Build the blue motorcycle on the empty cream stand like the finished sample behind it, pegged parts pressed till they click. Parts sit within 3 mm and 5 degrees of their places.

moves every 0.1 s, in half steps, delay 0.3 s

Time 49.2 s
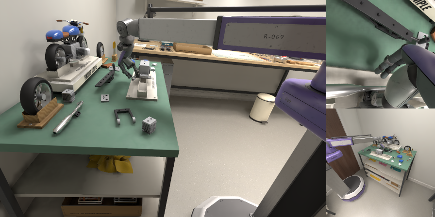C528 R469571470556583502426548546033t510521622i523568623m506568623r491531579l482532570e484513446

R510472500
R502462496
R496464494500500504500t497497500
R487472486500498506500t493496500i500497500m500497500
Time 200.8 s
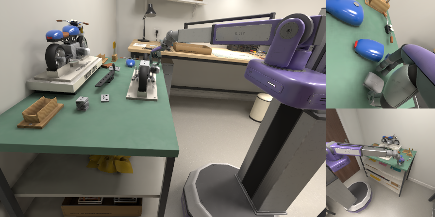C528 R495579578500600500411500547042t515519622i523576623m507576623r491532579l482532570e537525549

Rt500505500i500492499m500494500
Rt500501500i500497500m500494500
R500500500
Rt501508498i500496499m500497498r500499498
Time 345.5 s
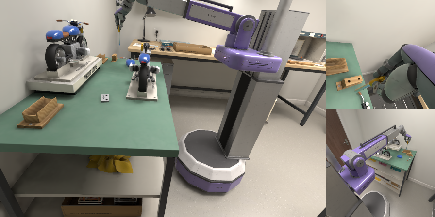C528 R433523568498599511430490571004t515539621i523557622m506558622r492528565l483531557e480479547

R570454397510508500500
R570458395510506500500
R572460395510506502500
R572466395512506502500
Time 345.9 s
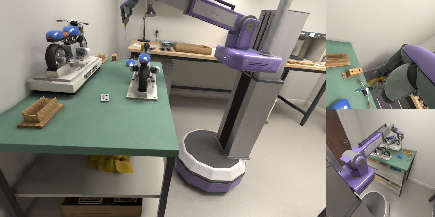C528 R447512547496598520434483573004t515539621i523557622m506558622r492528565l483531557e493473525

R572470393512508500500
R574476393510508500500
R576482391510506500500
R576494393510506500500
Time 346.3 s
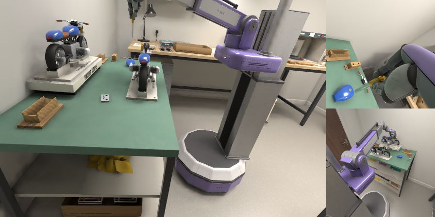C528 R462504526496596528438475574004t515539621i523557622m506558622r492528565l483531557e506469504

R574506397510508500500
R568520407510508502500t500511496
R559536422510506500500
R546546444508504500500
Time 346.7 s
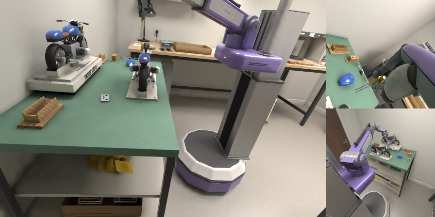C528 R477501504496593536441469575004t515539621i523557622m506558622r492528565l483531557e519468482

R529550469506504500500
R516546491
R506540506
R502528512
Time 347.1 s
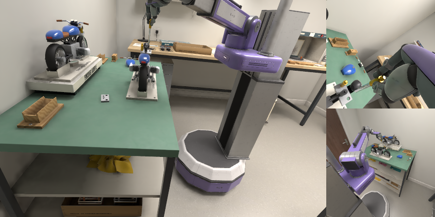C528 R489509490496590543445463575004t514539621i523557622m506558622r492528565l483531557e528476466

R500514508
hold
hold
hold
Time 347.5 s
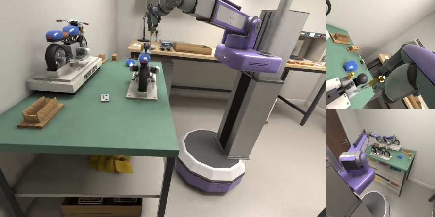C528 R490516490497590543446462575004t514539621i523557622m506558622r492528565l483531557e530483465

hold
hold
R500498504
R500498506
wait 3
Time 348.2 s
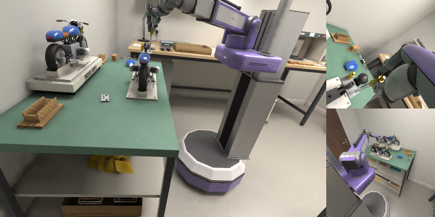C528 R490517491497590543445463575004t514539621i523557622m506558622r492528565l483531557e529484465

R496502502502502496500
R492506504504504492500
R490506504504504492500
R492506504502502494500
R496504504
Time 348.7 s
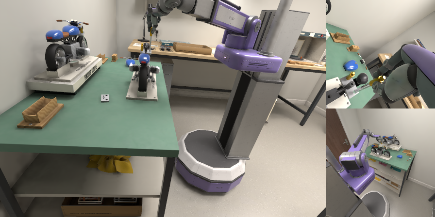C528 R489517491498590543445463575004t514539621i523557622m506558622r492528565l483531557e529484465

R500506506
R502506506
R502506506
hold
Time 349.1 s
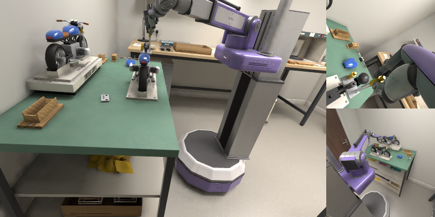C528 R488518491503589545445464575004t514539621i523557622m506558622r492528565l483531557e525485465

hold
hold
R502514510
R503528518
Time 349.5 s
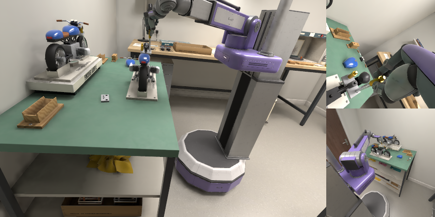C528 R488520492503589545445464575004t514539621i523557622m506558622r492528565l483531557e525486465

R503538522
R503538522
R503540522
R505540522498500504500
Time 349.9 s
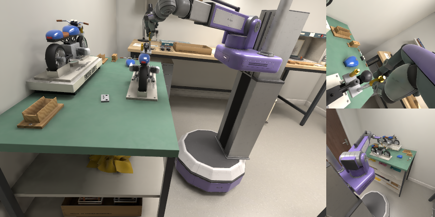C528 R488524494503589545445464575004t514539621i523557622m506558622r492528565l483531557e525489467

R505540522498498506500
R507536520500498506500
R505526516500498504500
R502516510
